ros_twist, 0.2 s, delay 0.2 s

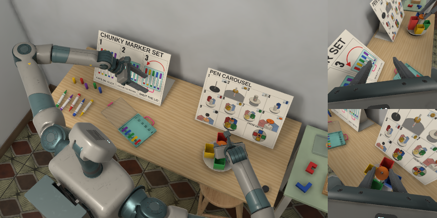R 596 -194 141, 40 49 -78, 77 -64 -1, 50. L 597 280 213, 45 -46 -76, -72 -70 0, 80. Base. Camera -187 -591 1775, 39 38 -84, 65 -76 -4

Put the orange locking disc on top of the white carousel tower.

right_twist: {linear: {x: 0.000, y: 0.000, z: 0.000}, angular: {x: 0.00, y: 0.00, z: 0.00}}
right_gripper: {position: 0.070}
left_twist: {linear: {x: 0.000, y: 0.000, z: 0.000}, angular: {x: 0.00, y: 0.00, z: 0.00}}
left_gripper: {position: 0.080}
cmd_vel: {linear: {x: 0.000, y: 0.000}, angular: {z: 0.00}}
